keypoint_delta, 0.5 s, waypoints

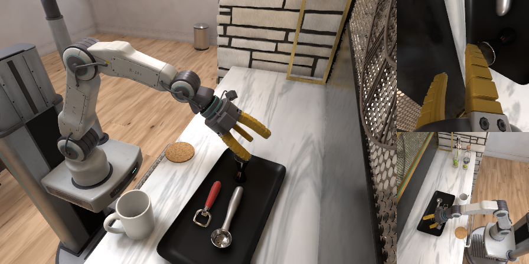R 141 452 512, 74 64 -18, -62 77 15, 66. Camera 1489, -2 62 78, 100 3 0

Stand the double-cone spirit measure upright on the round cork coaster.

R436502492495504491501497494
